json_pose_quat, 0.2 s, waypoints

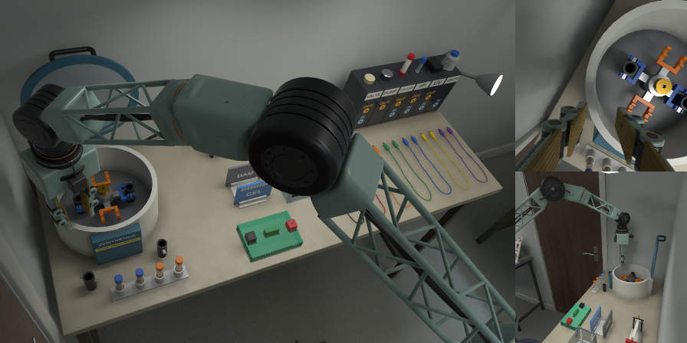R 711 682 1030, 1 0 -100, 39 -92 0, 47. Base. Camera 95 651 1997, 50 -36 -79, -39 -91 16
{"arm": {"position": [0.711, 0.682, 1.030], "rotation": [0.001, -0.980, -0.197, -0.006], "gripper": 0.047}, "base": [0.000, 0.000, 0.000]}

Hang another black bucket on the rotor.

{"arm": {"position": [0.653, 0.686, 1.029], "rotation": [-0.001, -0.948, -0.319, 0.002]}}
